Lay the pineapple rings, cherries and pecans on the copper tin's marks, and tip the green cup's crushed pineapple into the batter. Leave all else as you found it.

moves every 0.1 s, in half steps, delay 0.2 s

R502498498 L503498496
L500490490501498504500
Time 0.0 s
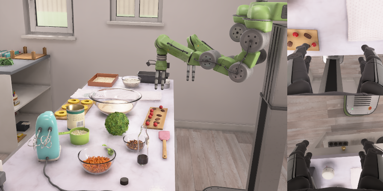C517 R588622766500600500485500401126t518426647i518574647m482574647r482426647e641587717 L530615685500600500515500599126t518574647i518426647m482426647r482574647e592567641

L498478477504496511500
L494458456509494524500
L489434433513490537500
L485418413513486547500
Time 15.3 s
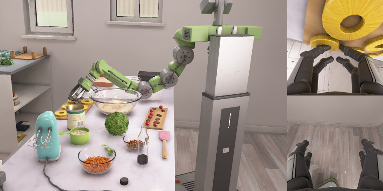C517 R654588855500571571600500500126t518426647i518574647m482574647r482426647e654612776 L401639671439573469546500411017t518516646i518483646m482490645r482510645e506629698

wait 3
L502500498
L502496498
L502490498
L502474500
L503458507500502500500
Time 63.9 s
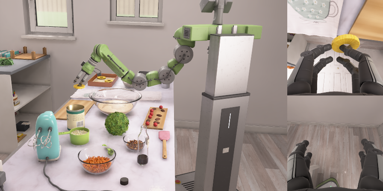C517 R654588855500571571600500500126t518426647i518574647m482574647r482426647e654612777 L403621710441581499501499400017t518517646i518484646m482487645r482512645e500618709

L521498629502524498500
L522498627502524498500
L521500629502526500500
L521502629500526500500
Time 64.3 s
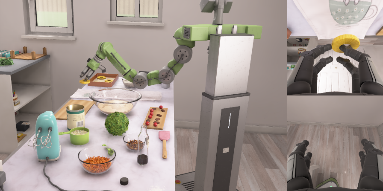C517 R654588855500571571600500500126t518426647i518574647m482574647r482426647e654612777 L407621738442581510483500401017t518517646i518484646m482487645r482512645e502618720

L521502629500524500500
L522504627502524500500
L522504627502524500500
L522508627502524500500
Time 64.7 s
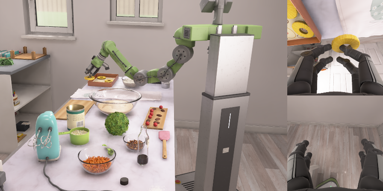C517 R654588855500571571600500500126t518426647i518574647m482574647r482426647e654612777 L411622766445581519466499406017t518517646i518484646m482487645r482512645e503616731

L521506629502524502500
L522508627502522500500
L520506616500520500500
L518506604500518500500
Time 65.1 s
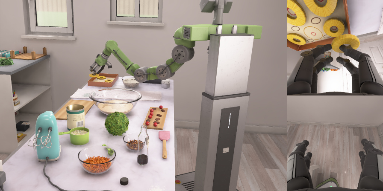C517 R654588855500571571600500500126t518426647i518574647m482574647r482426647e654612777 L416624794449581529450500413017t518517646i518484646m482487645r482512645e504611742

L514504574502512502500
L509502547502508502500
L504498519502504500500
hold
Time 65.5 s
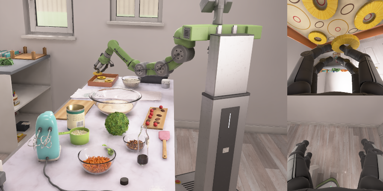C517 R654588855500571571600500500126t518426647i518574647m482574647r482426647e654612777 L419625813452581534441499419017t518517646i518484646m482487645r482512645e505606750

hold
L502498498
hold
L504504499
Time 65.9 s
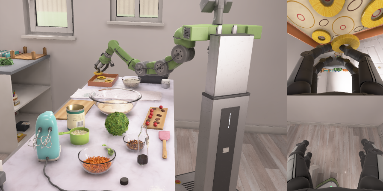C517 R654588855500571571600500500126t518426647i518574647m482574647r482426647e654612777 L419626815453581535440500420017t518517646i518484646m482487645r482512645e505606750

L505514497
L505526497
L505534497
L505542497
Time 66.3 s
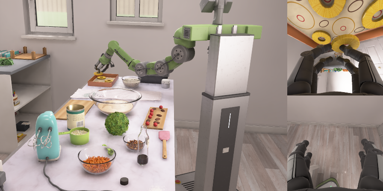C517 R654588855500571571600500500126t518426647i518574647m482574647r482426647e654612777 L420628815453581535440500420017t518517646i518484646m482487645r482512645e505608749

L504542499502500502500
L502536498
L502526498
L502514498
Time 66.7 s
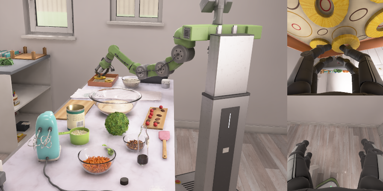C517 R654588855500571571600500500126t518426647i518574647m482574647r482426647e654612777 L420637815453581535440500420017t518517646i518484646m482487645r482512645e507613748

L502508498
L502502498
hold
hold
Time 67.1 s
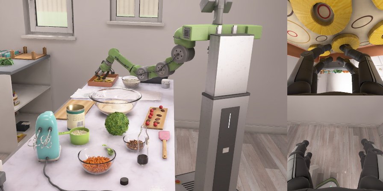C517 R654588855500571571600500500126t518426647i518574647m482574647r482426647e654612777 L420640815452580536440500420017t518517646i518484646m482487645r482512645e508614748

L502500498t500498500i500502500
Lt500501500i500501500
Li500499500m500499500r500501500
Lt500502500i500498500m500498500r500502500
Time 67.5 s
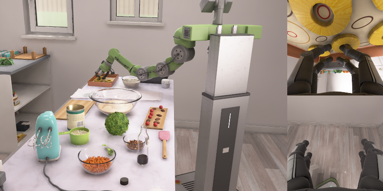C517 R654588855500571571600500500126t518426647i518574647m482574647r482426647e654612777 L420640815452580536440500420018t518517646i518484646m482487645r482512645e508614748

Lt500502500i500497500m500497500r500503500
Lt500503500i500497500m500496500r500504500
L502490498t500504500i500495500m500492501r500509501
L500480498t500504500i500495500m500492501r500509501
L500460492498504502500
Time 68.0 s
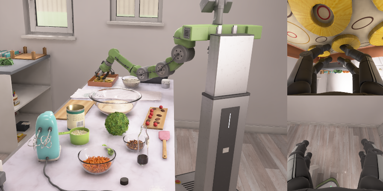C517 R654588855500571571600500500126t518426647i518574647m482574647r482426647e654612777 L420640815452580535440500420024t518521646i518481646m482484645r482515645e508614748

L495446483493508503500m500496501r500504501
L481442460487514506500
L468448435480524508500r500502501
L457460410473532513500i500499500
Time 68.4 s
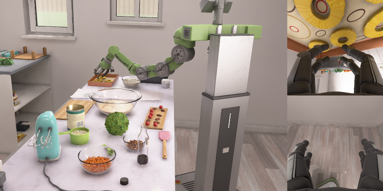C517 R654588855500571571600500500126t518426647i518574647m482574647r482426647e654612777 L419632813453581535437496423032t518524646i518476646m482477646r482523646e505610747

L448476390466538516500
L446484381465540513500
L448484380465540513500
L453484378467538512500
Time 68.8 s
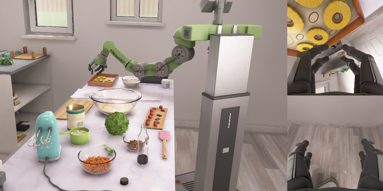C517 R654588855500571571600500500126t518426647i518574647m482574647r482426647e654612777 L409625793452583529422475443033t518524646i518476646m482476646r482524647e499606739

L455486377467536510500
L459486376469534510500
L466490373470534508500
L470492372472534507500
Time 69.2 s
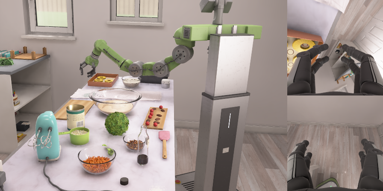C517 R654588855500571571600500500126t518426647i518574647m482574647r482426647e654612777 L398623767453585523413459474033t518524646i518476646m482476646r482524647e493602728

L474490373472532507500
L479492371473532505500
L485492369473532505500
L492494368473532503500
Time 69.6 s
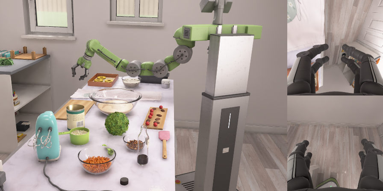C517 R654588855500571571600500500126t518426647i518574647m482574647r482426647e654612777 L391621740453587517412452504033t518524646i518476646m482476646r482524647e489599716

L495496369475530503500
L500496367475530503500
L506498369475532501500
L512498370475532501500
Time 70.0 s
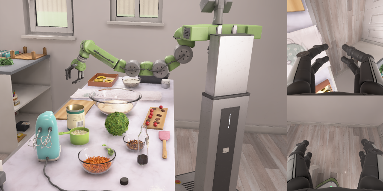C517 R654588855500571571600500500126t518426647i518574647m482574647r482426647e654612777 L388621712454588511418453533033t518524646i518476646m482476646r482524647e488596703

L516500369475532501500
L522502370476534499500
L526502371476534497500
L532504372476536497500
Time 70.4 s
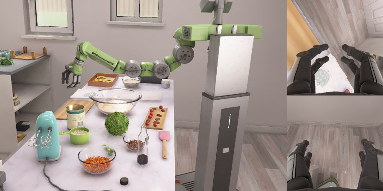C517 R654588855500571571600500500126t518426647i518574647m482574647r482426647e654612777 L390621684456589506429461559033t518524646i518476646m482476646r482524647e489594690

L535504372476536497500
L539504373476538497500
L543506374476540497500
L549510377476544497500
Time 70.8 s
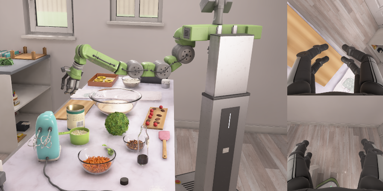C517 R654588855500571571600500500126t518426647i518574647m482574647r482426647e654612777 L396623657458591502447474581033t518524646i518476646m482476646r482524647e491591678

L551508378476544497500
L549508387478542496500
L544508403480540496500
L533504427484532497500
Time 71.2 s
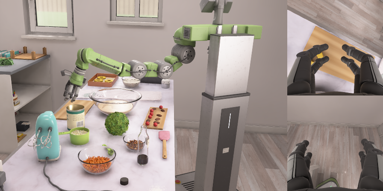C517 R654588855500571571600500500126t518426647i518574647m482574647r482426647e654612777 L405625631461592499475490596033t518524646i518476646m482476646r482524647e496588665

L523504456490520498500
L512500480
L505500495498502500500
hold
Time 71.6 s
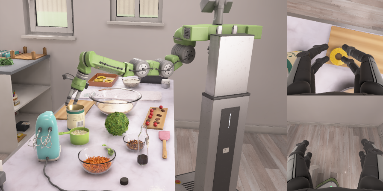C517 R654588855500571571600500500126t518426647i518574647m482574647r482426647e654612777 L411626617462593499494499600033t518524646i518475646m482476646r482524647e498585660

hold
hold
hold
L504508499
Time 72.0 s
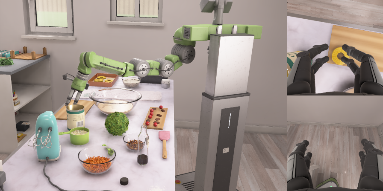C517 R654588855500571571600500500126t518426647i518574647m482574647r482426647e654612777 L411626617462593498495500600033t518524646i518475646m482476646r482524647e498585660

L504522499
L506540499
L506548499498500500500
L504548499
L502538500
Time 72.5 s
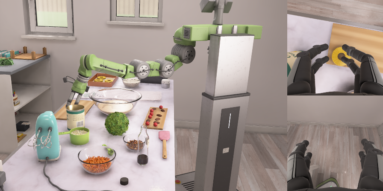C517 R654588855500571571600500500126t518426647i518574647m482574647r482426647e654612777 L412633617463593498495500600033t518524646i518475646m482476646r482524647e498590660

L502526500
L504514499
hold
hold
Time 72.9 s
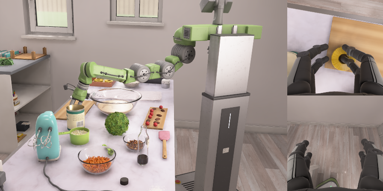C517 R654588855500571571600500500126t518426647i518574647m482574647r482426647e654612777 L412640617463593498495500600033t518524646i518475646m482476646r482524647e499593661

L502504500
hold
Lt500498500i500502500m500502500r500498500
L502500500t500492500i500508500m500508500r500492500
Lt500489500i500511500m500511500r500488500
L502498498t500499500i500501500m500502500r500498500
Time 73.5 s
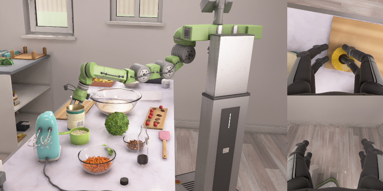C517 R654588855500571571600500500126t518426647i518574647m482574647r482426647e654612777 L412640617463593498495500600031t518523646i518476646m482477646r482524646e499593660

Lt500497499i500505499m500505499r500494499
Lt500498499i500504499m500505498
Lt500495499i500506499r500494499
L502498500
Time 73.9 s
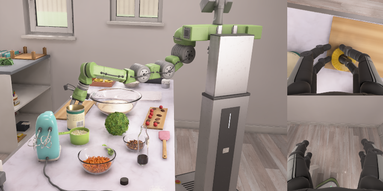C517 R654588855500571571600500500126t518426647i518574647m482574647r482426647e654612777 L412640617463593498495500600018t518517646i518483646m482483646r482517646e499593660

Lt500499500
hold
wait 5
L502494500
L502488500
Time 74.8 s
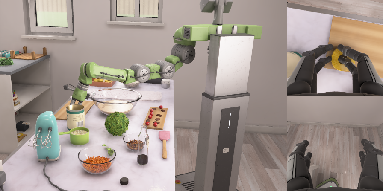C517 R654588855500571571600500500126t518426647i518574647m482574647r482426647e654612777 L412640617463593498495500600009t518513646i518488645m482484646r482516646e499593660

L504466503
L505444507r500496498
L506416520500502502500
L509396538499502504500
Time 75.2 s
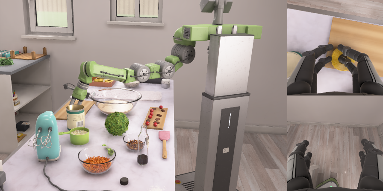C517 R654588855500571571600500500126t518426647i518574647m482574647r482426647e654612777 L412635617463593497495501600009t518513646i518488645m482484646r482516647e499591661

L514394564499502504500
L517406587497504504500
L521432612497506505500
L523458629498508508500
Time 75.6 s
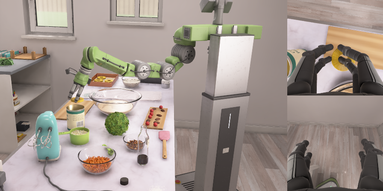C517 R654588855500571571600500500126t518426647i518574647m482574647r482426647e654612777 L414615627460592497496501600009t518513646i518488645m482484646r482516646e500589667

L525480640499510506500
L527494644499512506500
L526506646501514506500
L526512646501514506500
